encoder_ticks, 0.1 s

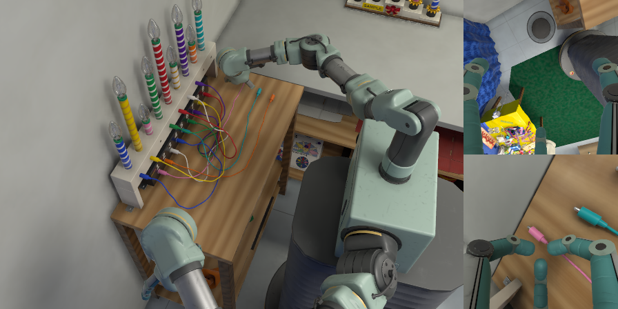R joints 71 55 -84 70 88 -109 -30, 522 -584 38, -5 -54 -84, 8 84 -54, 20, tips 0 -17 133, 16 9 133, -16 9 133. L joints 138 58 -111 107 -107 128 -88, 401 331 363, 0 0 -100, 0 -100 0, 142, tips 0 82 147, 71 -41 147, -71 -41 147. Torso joints 327. Base. Camera 192 618 1303, 18 -55 -82, -96 -27 -3
2861,2675,1087,2846,3050,804,1702,20,0,-17,133,16,9,133,-16,9,133,3613,2706,780,3262,834,3500,1044,142,0,82,147,71,-41,147,-71,-41,147,327,0,0,2048

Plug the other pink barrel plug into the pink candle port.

2858,2674,1086,2842,3044,807,1708,20,0,-17,133,16,9,132,-16,9,132,3613,2706,780,3262,834,3501,1044,142,0,82,147,71,-41,147,-71,-41,147,327,0,0,2048
